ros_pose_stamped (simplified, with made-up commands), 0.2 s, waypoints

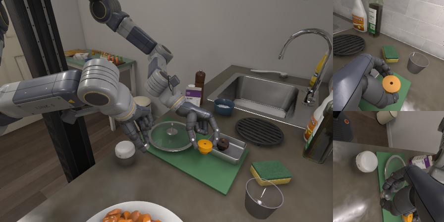R 532 -91 113, 40 11 -91, -61 77 -18, 19, tips 16 28 124, 24 62 126, 6 62 125, -10 43 56, -22 42 51. L 666 32 97, 53 -49 -70, -68 -73 0, 38, tips 15 -18 124, 23 -70 125, 7 -71 126, -10 -40 59, -21 -40 53. Base. Camera 806 -384 461, -48 71 -52, 82 57 2
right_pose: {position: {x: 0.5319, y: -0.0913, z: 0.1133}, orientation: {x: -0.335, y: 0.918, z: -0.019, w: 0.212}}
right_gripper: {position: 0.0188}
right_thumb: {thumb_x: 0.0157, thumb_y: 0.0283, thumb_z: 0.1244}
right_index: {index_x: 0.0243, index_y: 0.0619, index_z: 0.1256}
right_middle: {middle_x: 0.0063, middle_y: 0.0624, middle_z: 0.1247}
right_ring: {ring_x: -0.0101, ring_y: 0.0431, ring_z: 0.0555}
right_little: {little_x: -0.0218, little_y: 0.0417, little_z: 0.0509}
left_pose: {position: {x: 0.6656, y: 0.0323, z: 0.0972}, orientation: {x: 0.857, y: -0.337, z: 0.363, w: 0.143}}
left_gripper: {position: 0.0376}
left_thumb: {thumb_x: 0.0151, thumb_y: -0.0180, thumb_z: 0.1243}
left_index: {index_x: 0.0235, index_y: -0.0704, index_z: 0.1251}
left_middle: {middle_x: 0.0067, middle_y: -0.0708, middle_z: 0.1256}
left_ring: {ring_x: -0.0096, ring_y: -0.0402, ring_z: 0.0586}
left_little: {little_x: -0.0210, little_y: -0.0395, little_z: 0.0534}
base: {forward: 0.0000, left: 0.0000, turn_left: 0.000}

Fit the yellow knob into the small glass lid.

right_pose: {position: {x: 0.5319, y: -0.0914, z: 0.1133}, orientation: {x: -0.335, y: 0.918, z: -0.019, w: 0.212}}
right_gripper: {position: 0.0036}
right_thumb: {thumb_x: 0.0155, thumb_y: 0.0391, thumb_z: 0.1215}
right_index: {index_x: 0.0238, index_y: 0.0597, index_z: 0.1250}
right_middle: {middle_x: 0.0060, middle_y: 0.0545, middle_z: 0.1212}
right_ring: {ring_x: -0.0104, ring_y: 0.0426, ring_z: 0.0556}
right_little: {little_x: -0.0214, little_y: 0.0417, little_z: 0.0509}
left_pose: {position: {x: 0.6189, y: 0.0506, z: 0.1106}, orientation: {x: 0.856, y: -0.340, z: 0.362, w: 0.144}}
left_gripper: {position: 0.0226}
left_thumb: {thumb_x: 0.0160, thumb_y: -0.0356, thumb_z: 0.1207}
left_index: {index_x: 0.0225, index_y: -0.0625, index_z: 0.1231}
left_middle: {middle_x: 0.0057, middle_y: -0.0618, middle_z: 0.1226}
left_ring: {ring_x: -0.0096, ring_y: -0.0412, ring_z: 0.0574}
left_little: {little_x: -0.0209, little_y: -0.0403, little_z: 0.0521}
